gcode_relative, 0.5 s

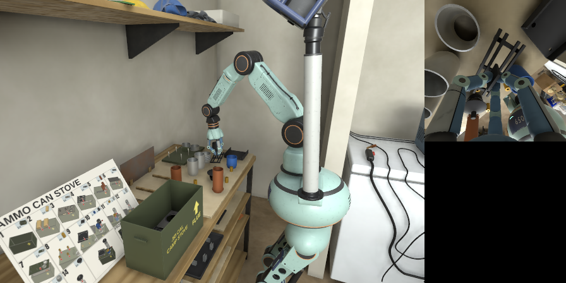R 421 -197 93, -16 -3 -99, -97 -15 16, 0, tips 0 -13 145, 5 3 146, -5 3 146. Base. Camera -66 1107 659, 35 -87 -34, -93 -37 0

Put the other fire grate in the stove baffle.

G91 G1 X-7.7 Y61.3 Z51.2 A-0.1 B0.2 C30.2 S34.7
